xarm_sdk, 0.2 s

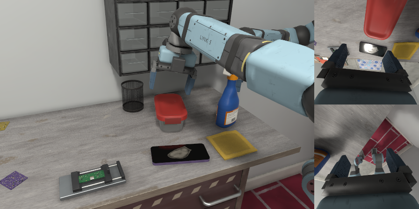R 582 -93 884, 0 0 -100, 0 -100 0, 94. L 734 241 975, 17 9 -98, -87 -45 -19, 94. Camera 510 838 1243, 36 -81 -46, -91 -40 0
right.set_servo_cartesian([582.3, -92.5, 883.6, 180.0, 0.0, 0.0])
right.set_gripper_position(850)
left.set_servo_cartesian([733.5, 241.3, 975.4, -168.9, 0.2, -62.9])
left.set_gripper_position(846)

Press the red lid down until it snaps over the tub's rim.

finish()
